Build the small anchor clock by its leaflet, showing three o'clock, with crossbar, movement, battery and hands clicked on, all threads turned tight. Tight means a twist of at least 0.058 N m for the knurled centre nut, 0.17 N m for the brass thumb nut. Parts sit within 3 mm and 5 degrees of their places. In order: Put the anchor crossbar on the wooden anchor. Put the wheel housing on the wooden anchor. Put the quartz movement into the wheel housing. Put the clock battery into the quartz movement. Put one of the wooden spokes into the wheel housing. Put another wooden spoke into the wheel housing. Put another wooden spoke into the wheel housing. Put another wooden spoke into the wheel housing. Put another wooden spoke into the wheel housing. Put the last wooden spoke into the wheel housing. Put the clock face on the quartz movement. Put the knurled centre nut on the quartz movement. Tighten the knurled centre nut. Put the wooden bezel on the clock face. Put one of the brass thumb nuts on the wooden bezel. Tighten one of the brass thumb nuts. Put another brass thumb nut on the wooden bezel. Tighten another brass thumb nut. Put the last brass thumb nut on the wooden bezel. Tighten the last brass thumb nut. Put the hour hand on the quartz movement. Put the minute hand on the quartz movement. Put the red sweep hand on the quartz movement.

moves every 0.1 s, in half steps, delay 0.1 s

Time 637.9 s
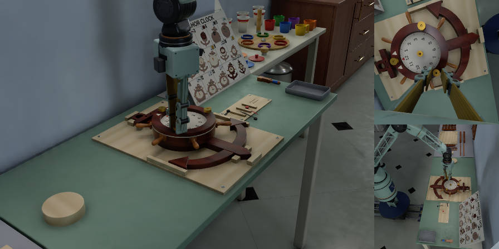C528 R493641521500600500554500416031e569481470

R500500500500422500500
R500500500500422500500
R500500500500422500500
R500500500500422500500
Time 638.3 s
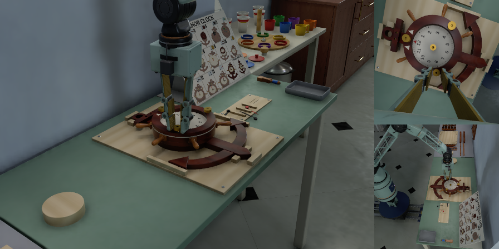C528 R493641521500600500592500461031e569481470

R500500500500422500500
R500500500500420500500
R500500500500424500484
R500500500500452500500
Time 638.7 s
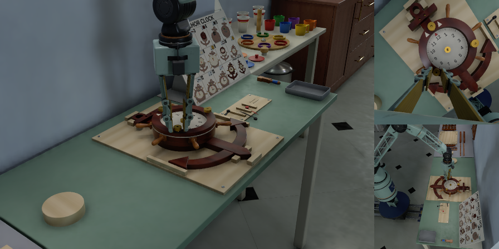C528 R493641521500600500598500521031e569481470

hold
hold
R502500501
hold
